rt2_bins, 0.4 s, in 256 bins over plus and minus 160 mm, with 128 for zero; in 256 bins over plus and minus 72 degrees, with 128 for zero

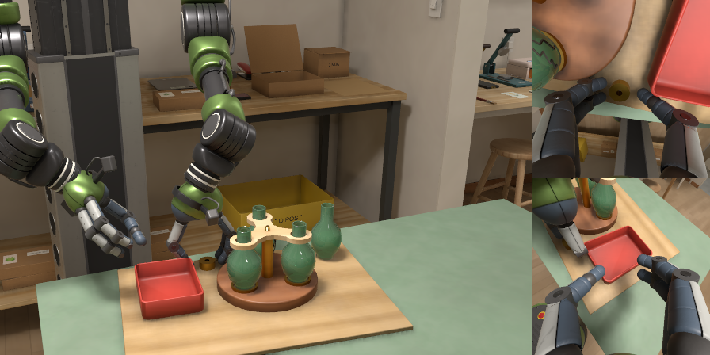R 510 -125 96, 68 40 -61, 66 -71 26, 44, tips 0 -31 146, 12 30 147, -12 30 146. L 514 13 27, 2 10 -99, -19 -98 -10, 42, tips 0 31 145, 12 -28 146, -12 -28 146. Base. Camera 1417 -418 561, -79 49 -35, 53 85 1

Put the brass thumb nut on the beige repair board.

0 128 128 128 128 128 128 165 128 128 128 128 128 128 128 128 128 127 146 175 127 128 132 42 128 151 126 128 102 129 128 103 129 128 128 128
